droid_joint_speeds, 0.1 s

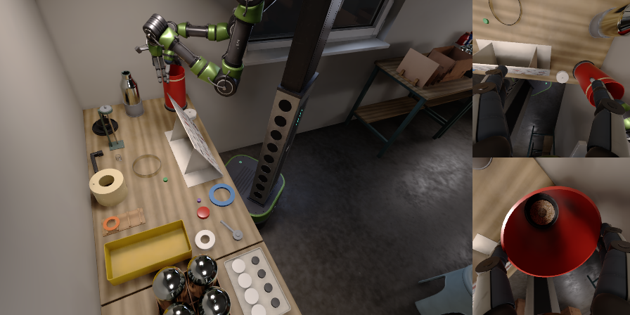R joints -27 33 54 29 -81 100, 589 66 235, 4 -18 -98, 23 -95 19, 126, tips 0 -74 145, 12 78 144, -12 78 144. L joints 19 2 124 31 -97 139, 474 295 389, 0 0 -100, 83 -56 0, 126, tips 0 75 145, 12 -74 147, -12 -74 147. Torso joints 798. Base. Camera -336 1090 1041, 27 -62 -74, -86 -50 11

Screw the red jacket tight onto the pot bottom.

[-0.06, -0.03, 0.07, -0.36, 0.39, 1.09, 0.05, 0.000, 0.000, 0.000, 0.000, -0.015, 0.006, 0.000, 0.000, 0.000, 0.00, 0.00, -0.01, 0.00, 0.00, 0.00, 0.00, 0.000, 0.000, 0.000, 0.000, 0.000, 0.000, 0.000, 0.000, 0.000, 0.000, 0.000, 0.000, 0.00]
